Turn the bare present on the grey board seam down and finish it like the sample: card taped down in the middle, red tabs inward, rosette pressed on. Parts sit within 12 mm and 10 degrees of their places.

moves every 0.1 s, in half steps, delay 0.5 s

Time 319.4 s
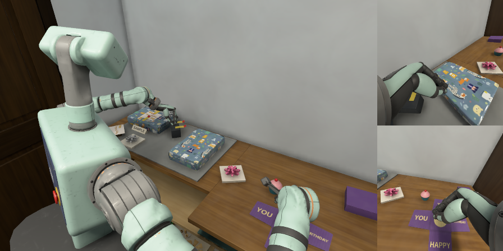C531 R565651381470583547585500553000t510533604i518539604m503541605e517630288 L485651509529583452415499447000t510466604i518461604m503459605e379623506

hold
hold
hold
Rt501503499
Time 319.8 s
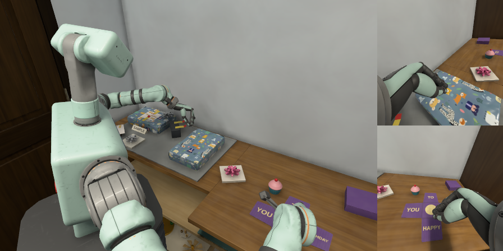C531 R564651370476583551591500542000t510533604i518539604m503541605e504630283 L500651506523583449409499458000t510466604i518461604m503459605e395623517

hold
hold
hold
L475498502512508503500
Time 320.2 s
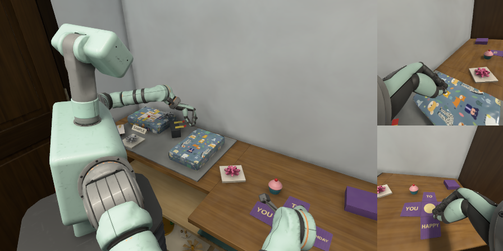C531 R564651369477583551591500541000t510533604i518539604m503541605e504630283 L500651505523583449409499458000t510466604i518461604m503459605e395623517

L449500507525516508500t501500500i501494502m500498500
L421502512538524514500t501507500i501487502m500492501
L400506514547534518500t501512500i502483501m500488500
L392508514550540521500t501512500i500485500m500489499e438444487
L389510516550542526500i500489499m500491499e439456480
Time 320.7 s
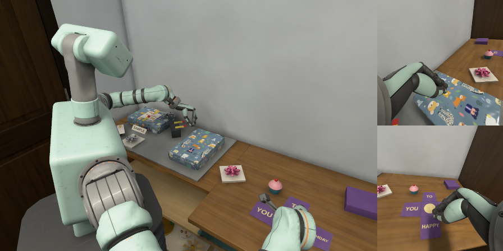C531 R564651369477583551591500542000t510533604i518539604m503541605e504630283 L498651506521585452408500460000t510466604i518461604m503459605e394622517

L391512516546544529500i499495499m500495500e440468477
L391512516544546530500t501501500e445482472
L389512516539546530500
L386514517539548532500t501499500i499501499
